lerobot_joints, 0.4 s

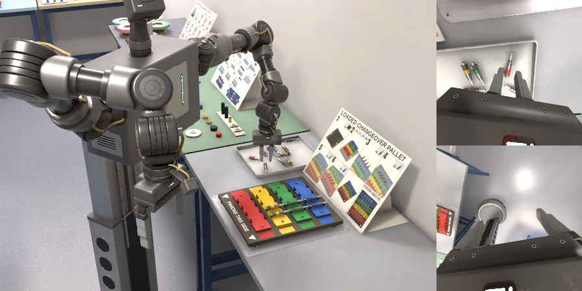R joints -26 135 29 107 -72 36 134, 450 -445 463, 0 0 -100, 0 -100 0, 110. L joints 64 88 -117 119 -42 -24 -127, 214 516 55, -1 0 -100, -85 -53 0, 24. Torso joints 931. Base. Camera 977 -1086 1107, -46 74 -49, 85 52 -1
{"right_j1.pos": -25.9, "right_j2.pos": 134.5, "right_j3.pos": 29.1, "right_j4.pos": 106.8, "right_j5.pos": -72.1, "right_j6.pos": 35.7, "right_j7.pos": 134.1, "right_grip.pos": 100, "left_j1.pos": 64.1, "left_j2.pos": 88.2, "left_j3.pos": -117.0, "left_j4.pos": 119.4, "left_j5.pos": -41.6, "left_j6.pos": -23.7, "left_j7.pos": -127.4, "left_grip.pos": 22, "t1.pos": 931.4, "forward.pos": 0.0, "left.pos": 0.0, "turn_left.pos": 0.0}

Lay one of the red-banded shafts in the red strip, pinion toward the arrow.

{"right_j1.pos": -25.8, "right_j2.pos": 134.5, "right_j3.pos": 29.2, "right_j4.pos": 107.1, "right_j5.pos": -72.2, "right_j6.pos": 35.7, "right_j7.pos": 134.2, "right_grip.pos": 100, "left_j1.pos": 62.0, "left_j2.pos": 87.1, "left_j3.pos": -118.2, "left_j4.pos": 116.9, "left_j5.pos": -37.6, "left_j6.pos": -23.3, "left_j7.pos": -128.3, "left_grip.pos": 22, "t1.pos": 931.4, "forward.pos": 0.0, "left.pos": 0.1, "turn_left.pos": 0.0}
